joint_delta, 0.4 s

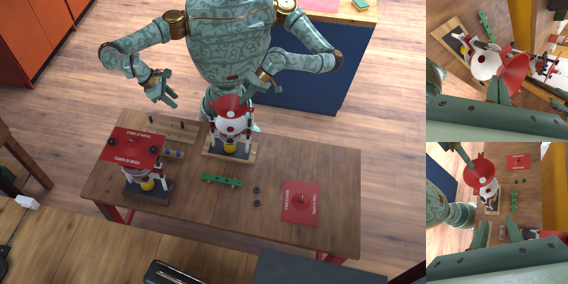R joints 101 65 -65 96 -100 116 -82, 478 -295 417, 8 53 -85, 99 -15 0, 36. L joints 80 31 -65 121 95 -82 -50, 446 -23 314, 25 -64 -73, 26 -68 69, 1. Torso joints 305. Base. Camera 1338 -275 1365, -56 8 -82, 18 98 -3

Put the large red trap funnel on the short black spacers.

R500500500501500500501500 L432507482502424537466499 B500500500
